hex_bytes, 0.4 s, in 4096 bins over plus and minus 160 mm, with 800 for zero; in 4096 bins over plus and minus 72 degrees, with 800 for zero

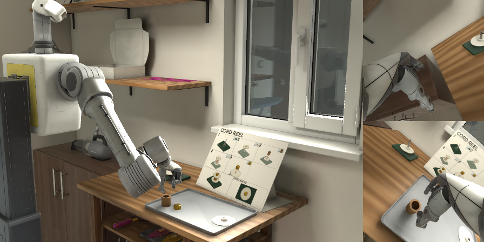R -56 599 1634, -4 100 3, 58 0 81, 35, tips 14 15 126, 16 87 128, 7 47 80, -11 44 72. L -391 456 2087, 0 100 1, -61 0 -79, 104, tips 9 10 133, 25 -112 135, 6 -113 135, -11 -113 131. Base. Camera 673, 0 19 98, 100 1 0

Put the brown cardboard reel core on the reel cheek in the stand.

7CF7BC815800800800A8B8008008008008008008008008008008008008017FB802800800800000800800800800800800800800800800800800800800800
